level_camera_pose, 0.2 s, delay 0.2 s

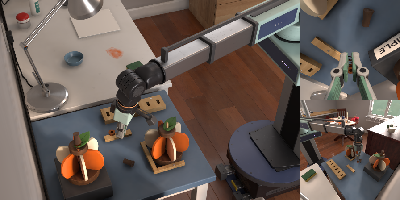R -103 1114 1068, -18 98 7, -37 0 -93, 6. Base. Camera 1217, 0 67 74, 100 1 0
R474779517482598507463500407006 B500500500

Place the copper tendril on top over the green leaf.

R486771514486598513433500426000
